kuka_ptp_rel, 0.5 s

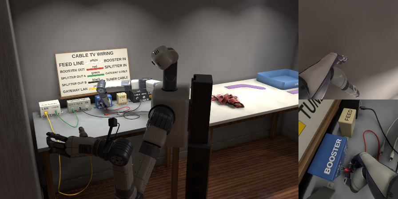R joints 72 58 -76 64 -123 84 -7, 627 -586 25, 62 -19 -76, -74 -45 -50, 0, tips 18 35 105, 19 58 107, 6 44 68, -10 40 61, -21 39 55. L joints 19 36 71 124 78 -90 69, 370 502 385, 75 -66 1, -66 -75 -9, 96, tips 15 12 123, 21 -106 124, 4 -106 125, -13 -107 122, -28 -104 102. Torso joints 588. Base. Camera -66 1326 849, 15 -92 -36, -99 -16 0

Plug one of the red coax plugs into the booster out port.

R: PTP_REL {A1 0.88, A2 -1.29, A3 0.21, A4 -4.36, A5 0.09, A6 -0.83, A7 -3.05}
R: GRIP(0.0)
R: SET_thumb({thumb_x 0.8, thumb_y 11.4, thumb_z -7.6})
R: SET_index({index_x 1.9, index_y -10.4, index_z -7.1})
R: SET_middle({middle_x 0.0, middle_y 1.1, middle_z -3.8})
R: SET_ring({ring_x 0.2, ring_y 0.8, ring_z -2.3})
R: SET_little({little_x -0.3, little_y 1.9, little_z -2.4})
L: PTP_REL {A1 0.02, A2 -0.01, A3 -0.24, A4 0.19, A5 -0.16, A6 0.08, A7 0.16}
